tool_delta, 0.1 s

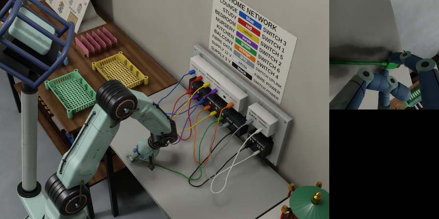R -108 1454 1198, -50 85 19, -79 -53 31, 31, tips 0 28 102, 18 10 147, -18 10 147. Base. Camera 1465, 0 70 72, 100 -1 0

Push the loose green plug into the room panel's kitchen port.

R500500500500500500473t500500500i480489490m520489490 B500500500
